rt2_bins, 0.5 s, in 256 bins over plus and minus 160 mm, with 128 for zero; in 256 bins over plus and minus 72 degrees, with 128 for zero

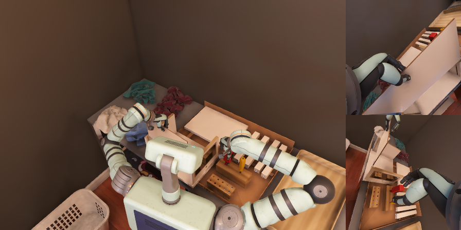R 348 -106 421, 0 0 -100, 75 66 0, 40, tips 13 13 104, 18 66 106, 3 66 106. L 408 232 380, 2 -11 -99, -92 38 -6, 0, tips 13 -32 104, 18 -43 105, 2 -42 103. Base. Camera -373 -312 1373, 62 38 -69, 45 -89 -9

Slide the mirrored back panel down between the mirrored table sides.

0 128 128 128 128 128 128 127 128 128 128 128 128 128 128 128 128 128 128 135 128 128 128 255 128 128 128 128 128 128 128 128 128 128 128 128
